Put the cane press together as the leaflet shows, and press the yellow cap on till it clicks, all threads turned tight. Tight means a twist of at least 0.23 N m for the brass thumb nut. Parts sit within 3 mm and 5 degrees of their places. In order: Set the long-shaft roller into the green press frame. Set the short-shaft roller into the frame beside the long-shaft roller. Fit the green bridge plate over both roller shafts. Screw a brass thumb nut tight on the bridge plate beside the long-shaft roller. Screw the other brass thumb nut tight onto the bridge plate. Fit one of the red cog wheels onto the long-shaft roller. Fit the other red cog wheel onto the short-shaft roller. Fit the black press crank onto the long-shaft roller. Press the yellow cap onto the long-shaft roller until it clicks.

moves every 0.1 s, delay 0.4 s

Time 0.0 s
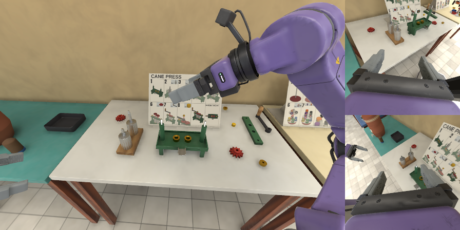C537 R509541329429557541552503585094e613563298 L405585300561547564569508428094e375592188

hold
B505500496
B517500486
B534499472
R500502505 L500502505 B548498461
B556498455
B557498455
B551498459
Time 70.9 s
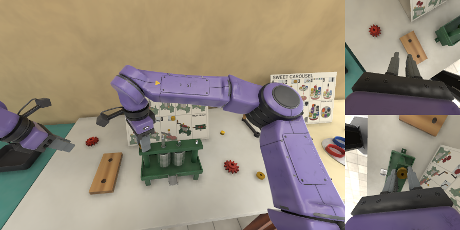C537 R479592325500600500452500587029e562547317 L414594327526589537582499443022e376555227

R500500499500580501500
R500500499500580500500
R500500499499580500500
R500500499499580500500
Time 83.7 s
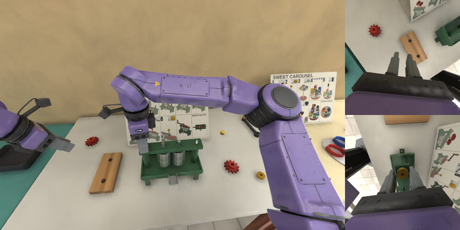C537 R479592325500600500459500591038e562547317 L414594327526589537582499443022e376555227

R501500500500420500500
R500500500500424499500
R500500500500444499500
R500500500500466500500
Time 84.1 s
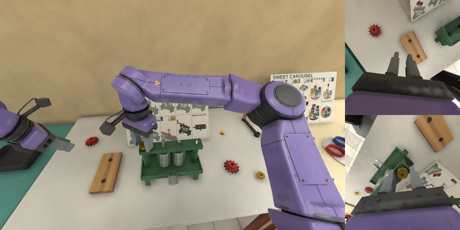C537 R479592325500600500409500541038e562545317 L414594327526589537582499443022e376555227

R500500500500485500500
R500500500500495500462
hold
hold
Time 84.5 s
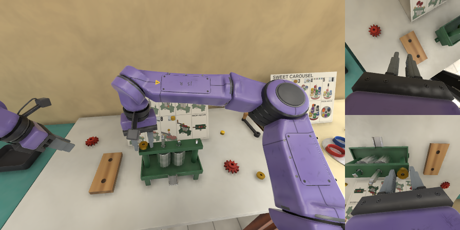C537 R479592325500600500408500460038e562544316 L414594327526589537582499443022e376555227

hold
R500500500500504500500
R500500500500523500500
R500500500500545500500
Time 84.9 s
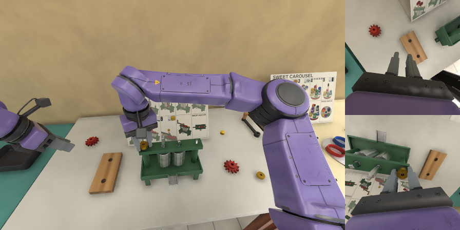C537 R479592325500600500412500453029e562544316 L414594327526589537582499443022e376555227

R500500500500564500500e500505503
R500500500500574500500
R500500500500578500500
R500500500500579500500
R500500500500580500500
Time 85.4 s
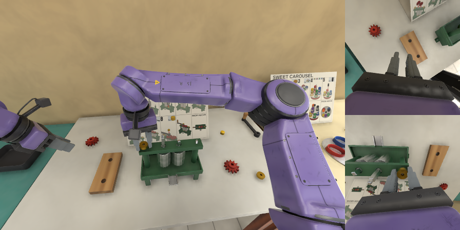C537 R479592325500600500401500485029e562544316 L414594327526589537582499443022e376555227

R501500500500580500500
R501500500500580500500
R501500500500580500500
R501500500500580500500e500508504
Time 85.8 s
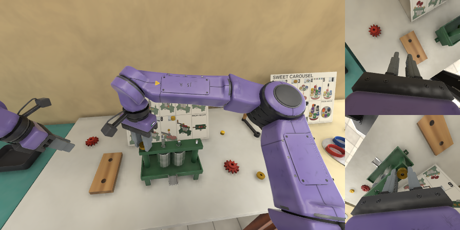C537 R479592325500600500421500561029e562546317 L414594327526589537582499443022e376555227

R501500500500580500500
R501500500500580500500
R501500499500580501500
R501500499500579501500
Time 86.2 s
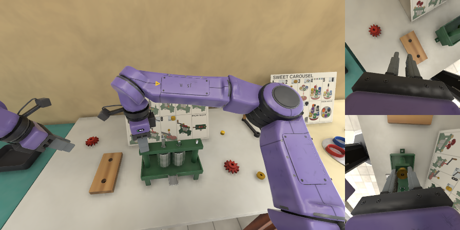C537 R479592325500600500491500600029e562547317 L414594327526589537582499443022e376555227

R501500499500579500500
R501500499499579500500
R501500499499580500500
R501500499500580500500e498511505
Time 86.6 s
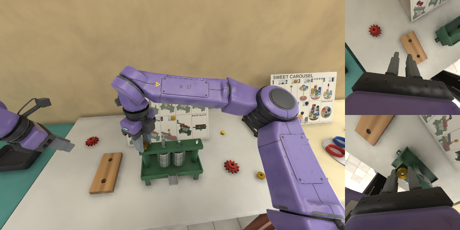C537 R479592325500600501567500574029e562549319 L414594327526589537582499443022e376555227

R500500499500580500500
R500500499500580500500
R500500499500580500500
R500500499500580501500
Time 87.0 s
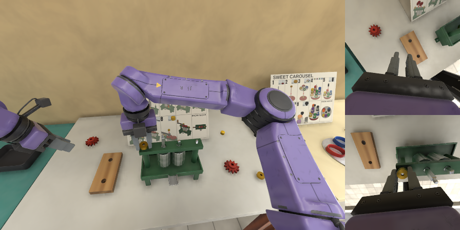C537 R479592325500600500600500502029e562552319 L414594327526589537582499443022e376555227

R500500499500580501500
R500500499500580501500
R500500499500579501500
R500500499499579501500
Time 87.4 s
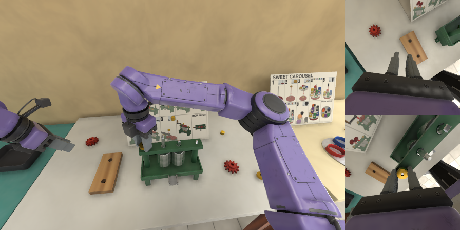C537 R479592325500600501569500428029e561555321 L414594327526589537582499443022e376555227

R500500499500576501500
R500500500500557501500
R500500500500535500500
hold
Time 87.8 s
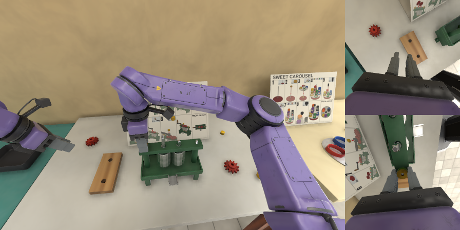C537 R479592325500600501495501400029e560558322 L414594327526589537582499443022e376555227

hold
hold
hold
R500500500500500500510
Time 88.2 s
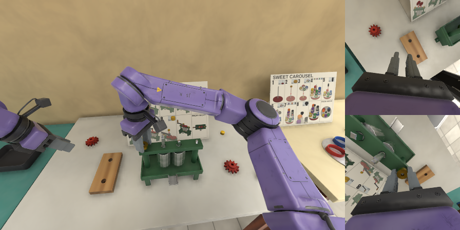C537 R479592325500600501448501415029e559561323 L414594327526589537582499443022e376555227

hold
hold
hold
R500499499500496500500
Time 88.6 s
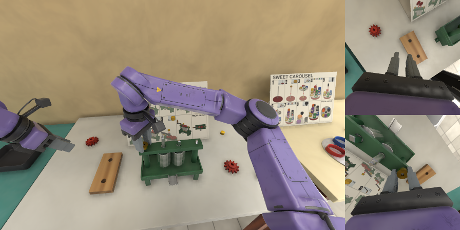C537 R479592325500600501447501415038e559561323 L414594327526589537582499443022e376555227

R500499500500477500500
R500499500500454500500
R500500500500434500500
R500500500500424500500
R501500500500421500500
R501500500500420500500
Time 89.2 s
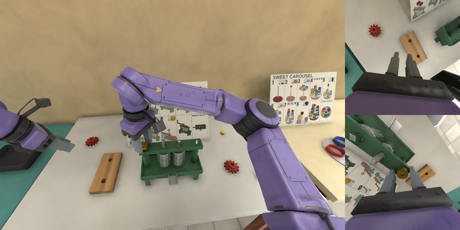C537 R479592325500600501450501413039e559560323 L414594327526589537582499443022e376555227

R500500500500419500500
R500500500500419500500
R500499500500419500500
R500500500500419500500
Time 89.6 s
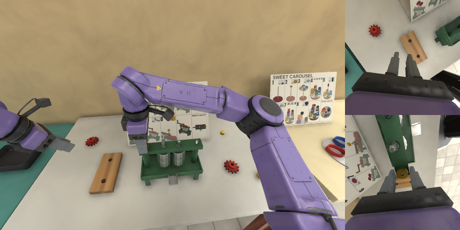C537 R479592325500600500529500404039e561556321 L414594327526589537582499443022e376555227

R500499500501419500500
R500500500501419500500
R500499500501419500500e501494497
R500500500500419500500
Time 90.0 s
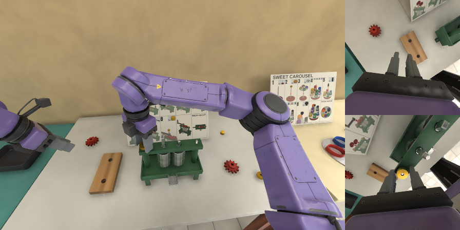C537 R479592325500600500585500448039e561554320 L414594327526589537582499443022e376555227

R500500500500419500500
R500500500500419500500
R500500500500419500500
R500500499500418500500
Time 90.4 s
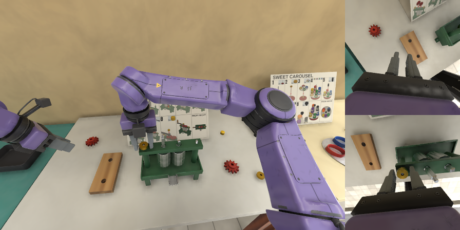C537 R479592325500600500592500538039e562550319 L414594327526589537582499443022e376555227

R500499500500418500500
R500500500500422500500
R501500500500442500500
hold
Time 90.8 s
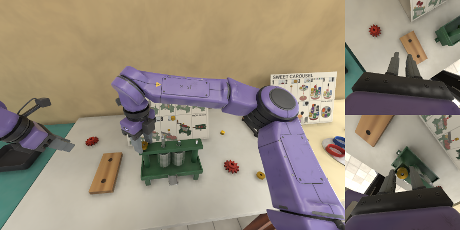C537 R479592325500600500534500594039e562548318 L414594327526589537582499443022e376555227

R501500500500485500500
R500499500500495500461
hold
hold
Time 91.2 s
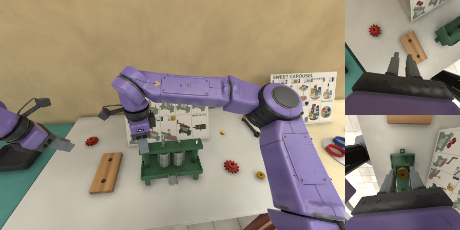C537 R479592325500600500460500592039e562547317 L414594327526589537582499443022e376555227

hold
R500500499500504500500
R500500499500522500500
R500500499500544500500
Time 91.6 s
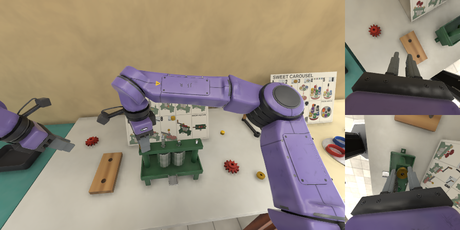C537 R479592325500600500453500588029e562546317 L414594327526589537582499443022e376555227

R500500499500563500500
R500500499500572500500e499507504
R500500499500576500500
R500500500500577500500
R500500500500577500500
